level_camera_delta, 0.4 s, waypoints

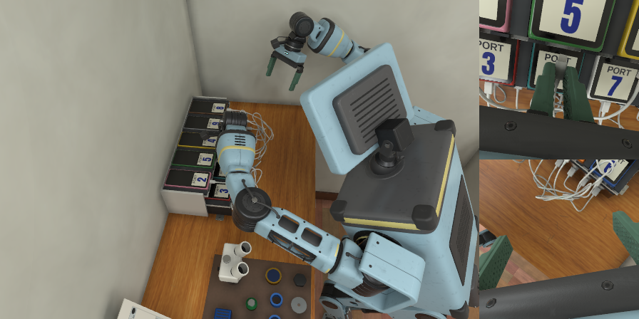R 115 821 1027, -32 90 -28, -66 0 75, 110. L -107 972 770, -26 96 4, 16 0 99, 11. Base. Camera 1125, -4 78 62, 100 5 0

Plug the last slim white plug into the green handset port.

R500500500500500500500 L487502502500500500489 B500500500
